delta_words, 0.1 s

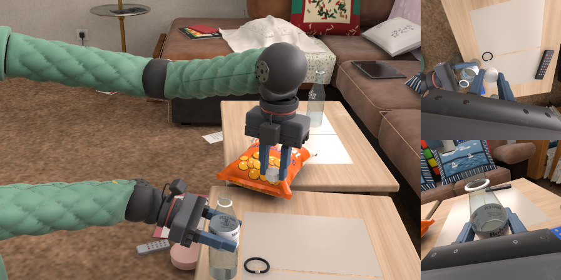R 50 574 694, 95 26 -19, -20 0 -98, 59. L 127 442 728, 1 100 0, 86 -1 -50, 29. Camera 1106, 0 46 89, 100 -1 0

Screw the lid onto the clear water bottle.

R away 1 close 9 L left 51 up 8 near 15 tipnear 1 ccw 8 tipleft 1 close 10
